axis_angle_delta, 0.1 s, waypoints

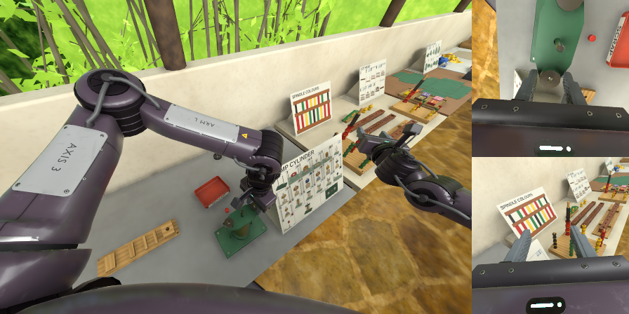R 618 -424 357, 96 -24 -17, -24 -97 0, 61. L 382 -33 191, 0 0 -100, 71 71 0, 41. Base. Camera 135 5 711, 67 7 -74, 10 -99 0

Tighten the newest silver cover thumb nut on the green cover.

right position: 0.0 0.0 -0.1; rotation: -0.57 0.81 0.14 0.3
left position: -0.1 0.0 0.0; rotation: -0.02 0.00 1.00 23.0; gripper: 2.0
base: 0.0 0.0 0.0
